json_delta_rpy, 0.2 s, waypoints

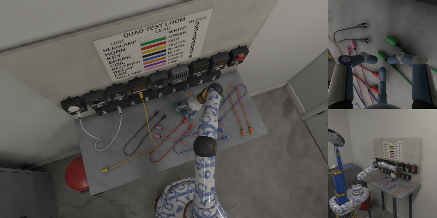R 602 -94 25, 4 64 -77, -3 -77 -64, 26, tips 0 -21 132, 19 11 133, -19 11 133. Base. Camera 258 120 1225, 30 -10 -95, -31 -95 0

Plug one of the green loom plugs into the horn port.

{"arm": {"position": {"x": 0.1, "y": 3.2, "z": -12.3}, "rotation": {"roll": -0.1, "pitch": 0.1, "yaw": -0.1}, "index": {"index_x": 0.6, "index_y": 0.2, "index_z": -0.5}, "middle": {"middle_x": -0.3, "middle_y": 0.4, "middle_z": -0.6}}, "base": {"forward": 0.0, "left": -0.1, "turn_left": 0.0}}
